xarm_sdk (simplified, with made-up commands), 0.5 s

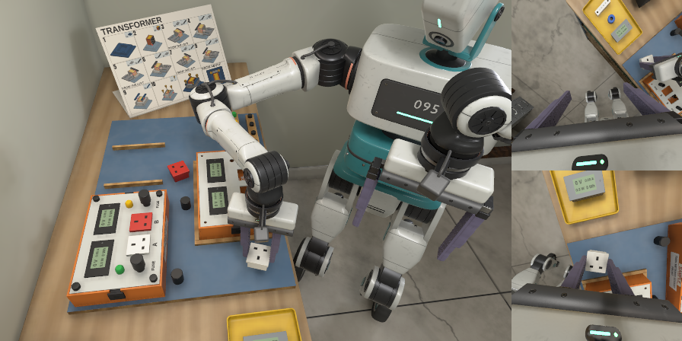R 466 -213 87, 0 0 -100, 25 -97 0, 49. L 440 22 293, 0 0 -100, 0 -100 0, 128. Base. Camera 846 -59 771, -63 -29 -72, -45 89 4
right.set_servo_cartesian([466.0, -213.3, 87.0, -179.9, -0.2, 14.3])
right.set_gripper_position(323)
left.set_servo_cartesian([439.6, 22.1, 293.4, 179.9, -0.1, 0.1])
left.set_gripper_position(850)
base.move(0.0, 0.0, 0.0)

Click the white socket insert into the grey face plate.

right.set_servo_cartesian([417.3, -245.9, 123.2, -179.8, 0.3, -6.4])
right.set_gripper_position(249)
left.set_servo_cartesian([439.6, 21.7, 293.3, 180.0, -0.1, 0.1])
base.move(0.2, 0.0, 0.0)
